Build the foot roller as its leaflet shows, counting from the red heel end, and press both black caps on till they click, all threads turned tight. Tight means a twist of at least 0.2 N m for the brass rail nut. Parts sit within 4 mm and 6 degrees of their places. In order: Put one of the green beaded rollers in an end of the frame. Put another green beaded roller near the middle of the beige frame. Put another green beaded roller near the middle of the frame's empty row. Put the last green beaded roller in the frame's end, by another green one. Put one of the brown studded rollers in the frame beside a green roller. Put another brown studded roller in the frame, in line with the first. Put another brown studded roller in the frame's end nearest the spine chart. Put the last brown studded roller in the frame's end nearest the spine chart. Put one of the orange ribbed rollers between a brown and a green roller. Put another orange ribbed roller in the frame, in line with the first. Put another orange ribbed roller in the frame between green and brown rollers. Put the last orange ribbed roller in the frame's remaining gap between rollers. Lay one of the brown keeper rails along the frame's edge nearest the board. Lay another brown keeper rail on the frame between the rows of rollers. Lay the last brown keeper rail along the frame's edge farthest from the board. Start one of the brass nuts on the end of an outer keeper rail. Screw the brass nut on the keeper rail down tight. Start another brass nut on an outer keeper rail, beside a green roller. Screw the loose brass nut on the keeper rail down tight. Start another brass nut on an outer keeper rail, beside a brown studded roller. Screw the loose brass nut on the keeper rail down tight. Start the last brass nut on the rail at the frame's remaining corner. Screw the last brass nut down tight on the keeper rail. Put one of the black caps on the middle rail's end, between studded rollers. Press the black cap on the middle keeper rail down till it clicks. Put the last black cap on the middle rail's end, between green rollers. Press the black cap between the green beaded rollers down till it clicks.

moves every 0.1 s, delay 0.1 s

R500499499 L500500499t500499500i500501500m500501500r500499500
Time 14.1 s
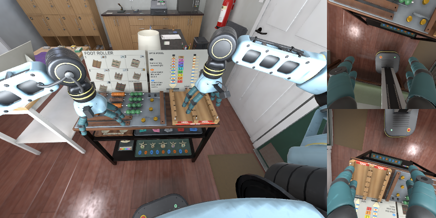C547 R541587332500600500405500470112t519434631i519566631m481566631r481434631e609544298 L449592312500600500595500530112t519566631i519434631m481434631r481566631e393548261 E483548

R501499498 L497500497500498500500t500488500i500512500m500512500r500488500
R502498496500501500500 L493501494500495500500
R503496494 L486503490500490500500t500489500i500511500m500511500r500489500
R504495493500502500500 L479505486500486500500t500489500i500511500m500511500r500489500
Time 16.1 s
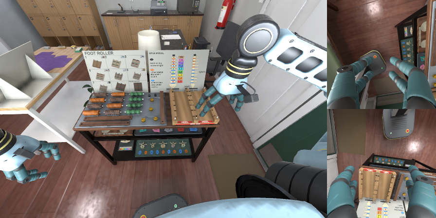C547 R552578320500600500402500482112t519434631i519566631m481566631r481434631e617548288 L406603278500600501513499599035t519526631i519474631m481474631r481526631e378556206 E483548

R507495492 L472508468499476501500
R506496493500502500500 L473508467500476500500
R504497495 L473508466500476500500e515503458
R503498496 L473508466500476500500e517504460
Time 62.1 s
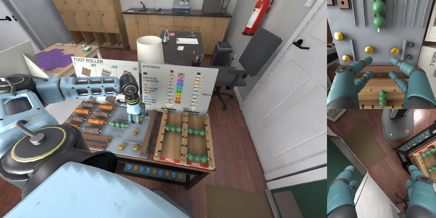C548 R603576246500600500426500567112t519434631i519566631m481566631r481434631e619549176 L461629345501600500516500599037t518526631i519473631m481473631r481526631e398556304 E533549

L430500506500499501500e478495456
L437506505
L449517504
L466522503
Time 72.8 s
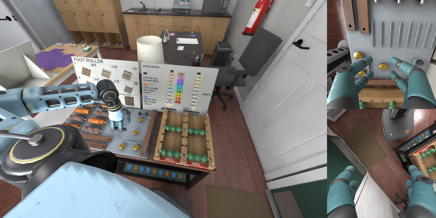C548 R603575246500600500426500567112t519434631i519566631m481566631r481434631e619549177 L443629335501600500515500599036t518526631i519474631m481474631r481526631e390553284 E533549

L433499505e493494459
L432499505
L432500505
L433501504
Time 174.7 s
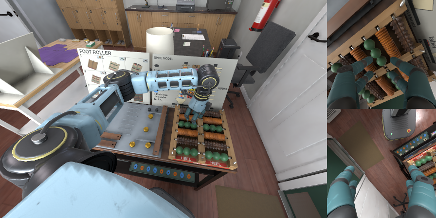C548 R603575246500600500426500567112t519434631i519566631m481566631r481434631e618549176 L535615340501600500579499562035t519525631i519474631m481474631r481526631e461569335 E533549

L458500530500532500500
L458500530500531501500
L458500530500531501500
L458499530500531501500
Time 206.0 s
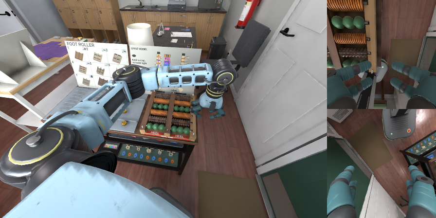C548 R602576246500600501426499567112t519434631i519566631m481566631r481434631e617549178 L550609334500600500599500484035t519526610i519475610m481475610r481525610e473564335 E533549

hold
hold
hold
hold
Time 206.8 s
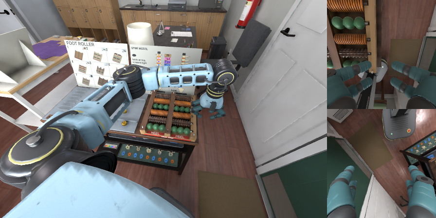C548 R603575246500600500426500567112t519434631i519566631m481566631r481434631e618549176 L551609333500600500599500484035t519526610i519475610m481475610r481525610e474564333 E533549

L488500500500498500500t500496499i500504499m500504499r500496499
L475500502500495500500
L457501504500491500500t500496499
L443501506500487500500i500503499m500503499r500497499
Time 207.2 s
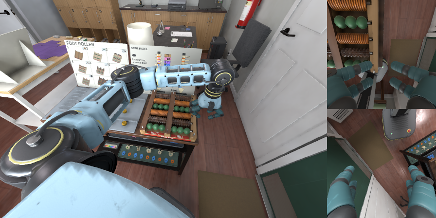C548 R603576246500600500426500567112t519434631i519566631m481566631r481434631e618549176 L546609333501600500599500488029t519522609i519477609m481478609r481523609e467564335 E533549

L433502506500485500500t500496498i500507497m500507497r500493497
L429502506499484500500t500499499i500503499m500502499r500497499
L427502506499484501500t500500501i500500501m500499501r500500501
L427502507499484501500
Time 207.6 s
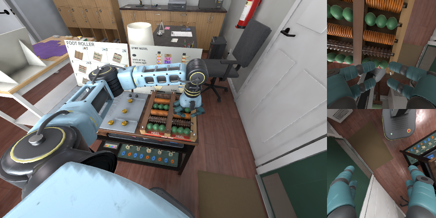C548 R603575246500600500426500567112t519434631i519566631m481566631r481434631e618549176 L525610335502600501600498505021t519520608i519482608m481482607r481518608e445565334 E533549

L426502507499484501500i500498501r500502501
L426502507499484501500
L427502506499484502500
L427501506499484502500
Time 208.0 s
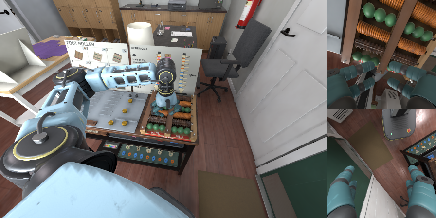C548 R603575246500600500426500567112t519434631i519566631m481566631r481434631e619549176 L500611338502600501597498523024t519521609i519480609m481479609r481520609e421562326 E533549

L427502506499484501500
L427501506500484501500
L427502506500484501500
L427501506500484501500
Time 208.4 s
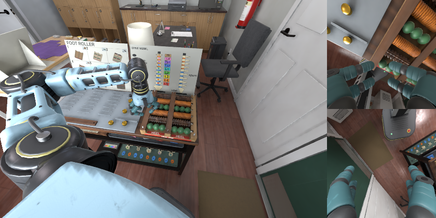C548 R603575246500600500426500567112t519434631i519566631m481566631r481434631e619549176 L476611340501600500591498541025t519521609i519480609m481479609r481520609e402556309 E533549

L428501506499484501500e467482446
L428501506500484501500e475485448
L429502506500484501500e480485450
L428502506500484501500e486486455
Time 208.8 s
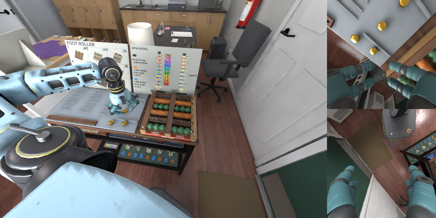C548 R603576246500600500426500567112t519434631i519566631m481566631r481434631e619549177 L452612343501600500582499557025t519521609i519480609m481479609r481520609e393550291 E533549

L428501506500484501500e490489460
L428501506500484501500
L428502506500484501500
L428502506500484501500
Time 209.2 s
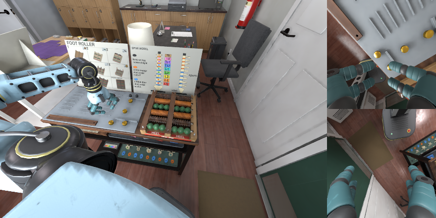C548 R603575246500600500426500567112t519434631i519566631m481566631r481434631e619549177 L428613345501600500570499572025t519521609i519480609m481479609r481520609e390546278 E533549

L428501506500484501500
L428501506500484501500e499499489
L428501507501484501500e499502493
L429502507501484501500e499505498
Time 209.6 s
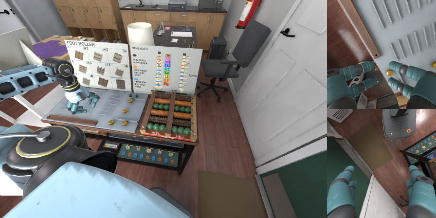C548 R603575246500600500426500567112t519434631i519566631m481566631r481434631e619549177 L403614348501600500555500583025t519521609i519480609m481479609r481520609e389545274 E533549

L429502507501484501500
L429502506500484501500
L429502506500484501500
L430502507500484502500
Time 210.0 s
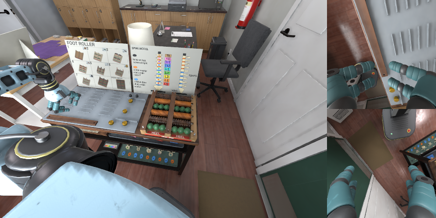C548 R603575246500600500426500567112t519434631i519566631m481566631r481434631e619549177 L376615350502600500536499593025t519521609i519480609m481479609r481520609e390547276 E533549

L435502507500483502500
L442504506500483502500
L452513505500487502500
L463522504
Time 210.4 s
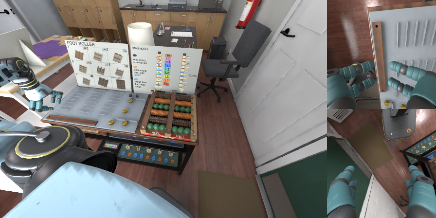C548 R603575246500600500426500567112t519434631i519566631m481566631r481434631e619549177 L355617352502600500518500598025t519521609i519480609m481479609r481520609e391550286 E533549

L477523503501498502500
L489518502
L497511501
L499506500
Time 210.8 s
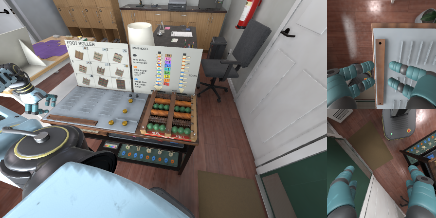C548 R603575246500600500426500567112t519434631i519566631m481566631r481434631e619549177 L349624353500600500516500599025t519521609i519480609m481479609r481520609e393553292 E533549

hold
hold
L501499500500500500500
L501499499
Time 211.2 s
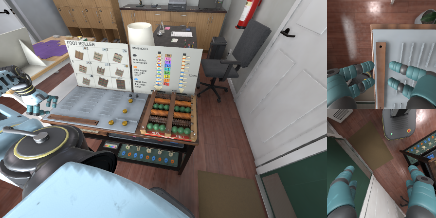C548 R603575246500600500426500567112t519434631i519566631m481566631r481434631e619549177 L349624353500600501516499599025t519521609i519480609m481479609r481520609e393553292 E533549

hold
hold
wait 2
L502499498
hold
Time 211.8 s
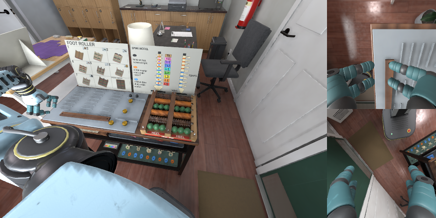C548 R603575246500600500426500567112t519434631i519566631m481566631r481434631e619549177 L349624353500600500516500599025t519521609i519480609m481479609r481520609e393553292 E533549

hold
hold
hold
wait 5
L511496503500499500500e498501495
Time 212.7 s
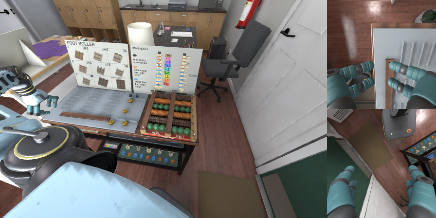C548 R603575246500600500426500567112t519434631i519566631m481566631r481434631e619549177 L350624353500600500516500599025t519521609i519480609m481479609r481520609e393553291 E533549

L521494506
L530495509500498500500
L532499510
L527501508
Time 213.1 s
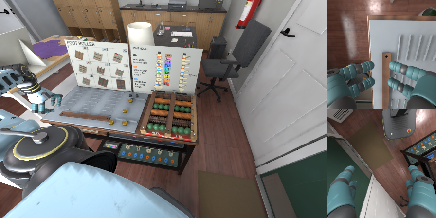C548 R603575246500600500426500567112t519434631i519566631m481566631r481434631e619549177 L359623356500600500514500599025t519521609i519480609m481479609r481520609e392552289 E533549

L519503505500499500500
L511502502
hold
hold
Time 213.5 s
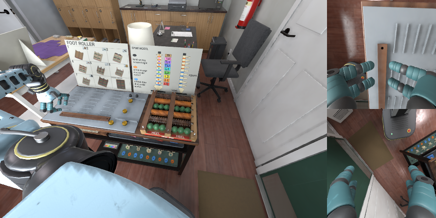C548 R603575246500600500426500567112t519434631i519566631m481566631r481434631e619549177 L363624357500600500514500599025t519521609i519480609m481479609r481520609e392552288 E533549

L501499500
hold
hold
hold
hold
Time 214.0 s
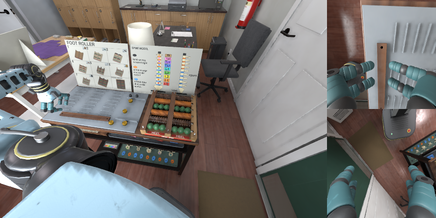C548 R603575246500600500426500567112t519434631i519566631m481566631r481434631e619549177 L363624358500600500514500599025t519521609i519480609m481479609r481520609e392552289 E533549

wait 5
L509503497
L520508496
L533514494
L542518494
L541519493
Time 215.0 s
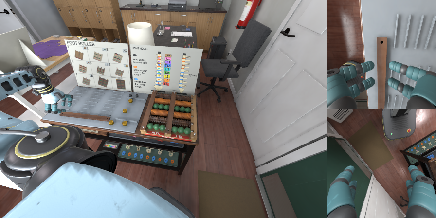C548 R603575246500600500426500567112t519434631i519566631m481566631r481434631e619549177 L372628356499600500514500599025t519521609i519480609m481479609r481520609e391550286 E533549

L536520494e499500495
L525520495e499505499
L516520497e500506503
L509518498
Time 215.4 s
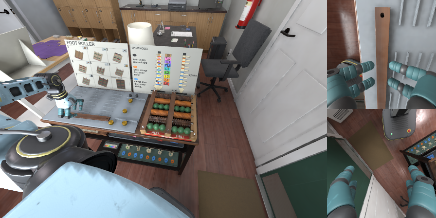C548 R603575246500600500426500567112t519434631i519566631m481566631r481434631e619549177 L381634355499600500514500599025t519521609i519480609m481479609r481520609e391551285 E533549

L504514498
L502509499
hold
hold
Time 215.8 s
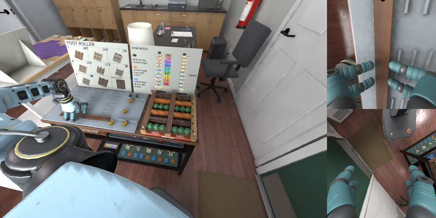C548 R603575246500600500426500567112t519434631i519566631m481566631r481434631e619549177 L383639355500600500514500599025t519521609i519480609m481479609r481520609e391552286 E533549

hold
hold
Lt500495500i500505500m500505500r500495500
hold
Lt500495500i500505500m500505500r500495500
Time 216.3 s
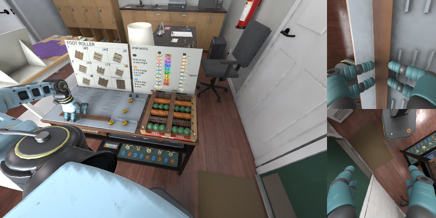C548 R603575246500600500426500567112t519434631i519566631m481566631r481434631e619549177 L383640355500600500514500599018t519517609i519483609m481482609r481517609e391552286 E533549

Lt500501500i500505500m500505500r500495500
Lt500499500i500501500m500501500r500499500
Lt500498498i500503498m500503498r500497498
Lt500496498i500504497m500504497r500495497
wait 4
L500499499
hold
L500498499
L500495499
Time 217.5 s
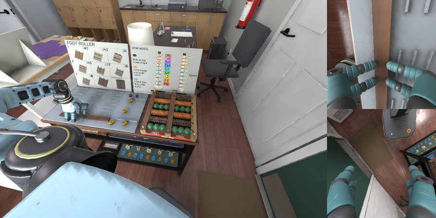C548 R603575246500600500426500567112t519434631i519566631m481566631r481434631e619549177 L383639355500600500514500599017t519516609i519483610m481483609r481516610e391551286 E533549

L500490499
L500484499
L500478499
L503467499
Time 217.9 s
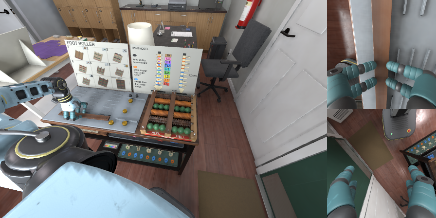C548 R603575246500600500426500567112t519434631i519566631m481566631r481434631e619549177 L383635355500600500514500599017t519516609i519483610m481483609r481516610e391550284 E533549

L508456500
L519456500500503500500
L533467500500509500500e499495492
L548482500500515499500e500498499
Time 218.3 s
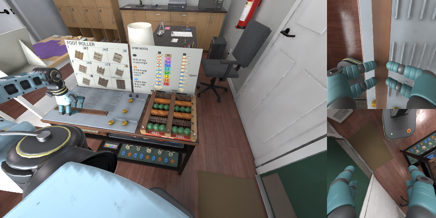C548 R603575246500600500426500567112t519434631i519566631m481566631r481434631e619549177 L388622355499600501517499599017t519516609i519483610m481483609r481516609e390547281 E533549

L560492501500518499500e501501505
L567497501500520499500e502504511
L570499500499520499500
L571499500500520499500
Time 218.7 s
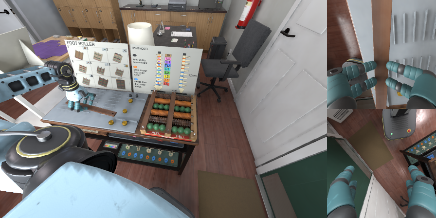C548 R603575246500600500426500567112t519434631i519566631m481566631r481434631e619549177 L409620356500600501538500592017t519516609i519483610m481483609r481516609e391548283 E533549

L572500500500520499500
L572500500500520499500
L572500500500520499500
L571499501500520499500
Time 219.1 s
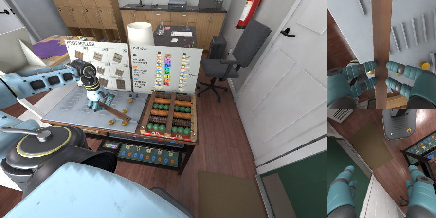C548 R603575246500600500426500567112t519434631i519566631m481566631r481434631e619549177 L433620356500600500559500581017t519516609i519483610m481483609r481516609e393550293 E533549

L571499501500520499500
L571499500500519500500
L571499500500519500500
L571500500500520499500
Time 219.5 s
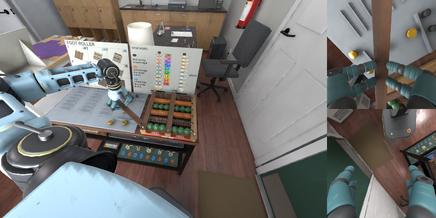C548 R603575246500600500426500567112t519434631i519566631m481566631r481434631e619549177 L455620357500600500574500567017t519516609i519483610m481483609r481516609e401555307 E533549

L571500500500520499500
L571499501500520499500e543516542
L571499501500520499500
L571498501501520499500
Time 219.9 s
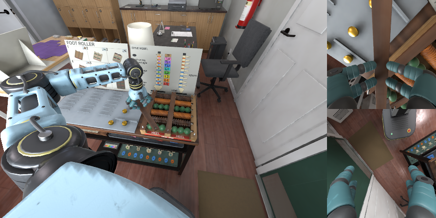C548 R603575246500600500426500567112t519434631i519566631m481566631r481434631e619549177 L479620357500600499588500548017t519516609i519483610m481483609r481516609e414561321 E533549

L570499500501520499500
L570499500501519499500
L570500501501519499500
L571499501500520499500
